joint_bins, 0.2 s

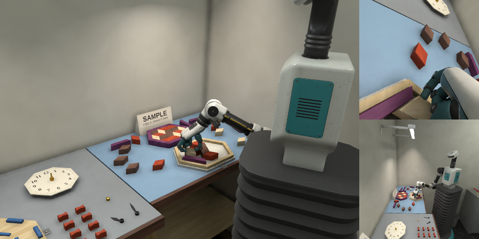R joints 0 17 115 33 -81 -24, 417 -241 47, -1 -2 -100, 84 55 -2, 19, tips 17 23 107, 17 69 108, 7 45 63, -10 43 56, -22 41 51. Torso joints 446. Base. Camera 11 919 730, 34 -85 -39, -93 -38 2

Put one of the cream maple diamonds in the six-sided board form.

128 128 125 129 130 126 9 128 128 128 128 128 128 128 128 128 128 128 128 128 128 128 128 128 128 128
